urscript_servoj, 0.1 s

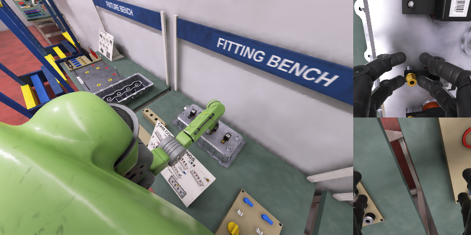R joints 77 -54 96 67 126 140 -16, 147 -494 167, 0 0 -100, 42 91 0, 126, tips 18 -74 147, 18 74 147, -18 74 147, -18 -74 147. L joints -8 -6 63 44 37 -114 -143, 563 130 102, 14 -2 -99, 98 -14 14, 16, tips 18 16 147, 18 -16 147, -18 -17 147, -18 16 146. Torso joints 841. Base. Head 38 53. Camera 90 45 806, 47 37 -80, 61 -79 0
servoj([1.3526, -0.9498, 1.6774, 1.1745, 2.2046, 2.4380, -0.2809]) # right
rq_move(0) # right
set_thumb([0.018, -0.074, 0.147]) # right
set_index([0.018, 0.074, 0.147]) # right
set_middle([-0.018, 0.074, 0.147]) # right
set_ring([-0.018, -0.074, 0.147]) # right
servoj([-0.1397, -0.0989, 1.1009, 0.7680, 0.6517, -1.9878, -2.4932]) # left
rq_move(223) # left
set_thumb([0.018, 0.016, 0.147]) # left
set_index([0.018, -0.016, 0.147]) # left
set_middle([-0.018, -0.017, 0.147]) # left
set_ring([-0.018, 0.016, 0.146]) # left
set_torso([0.841])
set_base([0.000, 0.000, 0.0000])
set_head([0.6616, 0.9248])

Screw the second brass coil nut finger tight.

servoj([-0.1372, -0.1080, 1.1167, 0.7554, 0.6560, -1.9799, -2.3837]) # left
rq_move(221) # left
set_thumb([0.019, 0.016, 0.147]) # left
set_ring([-0.018, 0.017, 0.147]) # left
set_base([0.000, 0.000, -0.0004])
set_head([0.6593, 0.9244])
